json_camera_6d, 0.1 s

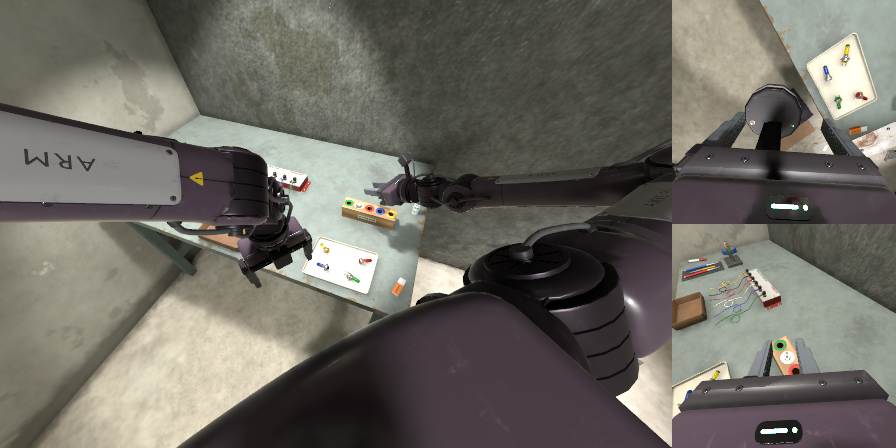R 117 -117 725, -60 -17 78, 72 -55 43, 33. L -115 95 489, 0 62 79, 84 -42 33, 110. Camera 1474, 0 -61 -79
{"right": {"position": [0.117, -0.117, 0.725], "rotation": [-0.354, -0.818, -0.454, 0.718, -0.549, 0.428], "gripper": 0.033}, "left": {"position": [-0.115, 0.095, 0.489], "rotation": [-0.535, -0.665, 0.521, 0.845, -0.421, 0.330], "gripper": 0.110}}

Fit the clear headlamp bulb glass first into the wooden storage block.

{"right": {"position": [0.118, -0.119, 0.721], "rotation": [-0.354, -0.818, -0.454, 0.717, -0.549, 0.430], "gripper": 0.033}, "left": {"position": [-0.115, 0.095, 0.489], "rotation": [-0.535, -0.665, 0.521, 0.845, -0.421, 0.330], "gripper": 0.110}}
